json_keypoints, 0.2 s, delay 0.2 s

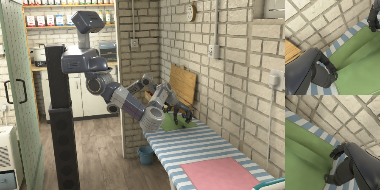R 541 -89 87, 1 0 -100, 100 8 1, 50, tips 15 14 125, 24 79 126, 6 79 126, -10 40 66, -21 39 60. L 516 103 92, 1 -13 -99, -100 2 -1, 0, tips 14 -33 123, 18 -46 124, 6 -49 122, -10 -43 56, -22 -42 51. Base. Camera -8 -1461 651, 22 94 -26, 97 -24 -3
{"right": {"points": [540.8, -89.0, 207.2, 506.6, -92.0, 87.0, 576.3, -86.3, 87.4], "thumb": [15.1, 14.4, 124.6], "index": [23.7, 79.4, 125.7], "middle": [6.2, 79.4, 125.6], "ring": [-9.9, 39.9, 65.8], "little": [-21.3, 39.1, 59.6]}, "left": {"points": [515.3, 118.7, 211.0, 506.1, 102.9, 92.0, 526.1, 102.4, 92.2], "thumb": [13.7, -33.0, 122.6], "index": [17.6, -46.0, 123.9], "middle": [5.6, -49.3, 121.9], "ring": [-10.1, -43.1, 55.6], "little": [-22.0, -41.8, 50.8]}, "base": [0.0, 0.0, 0.000]}

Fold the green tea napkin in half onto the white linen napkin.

{"right": {"points": [536.3, -90.4, 200.9, 509.3, -92.8, 80.8, 564.8, -88.3, 81.1], "thumb": [15.3, 21.3, 123.6], "index": [23.2, 74.7, 124.9], "middle": [6.2, 74.3, 124.6], "ring": [-9.9, 40.4, 64.8], "little": [-20.7, 39.2, 58.9]}, "left": {"points": [515.2, 118.7, 211.0, 506.0, 102.9, 92.0, 526.0, 102.4, 92.2], "thumb": [17.0, -49.7, 116.7], "index": [19.2, -36.1, 119.5], "middle": [5.3, -46.0, 120.0], "ring": [-10.0, -42.7, 55.8], "little": [-21.5, -41.5, 51.0]}}
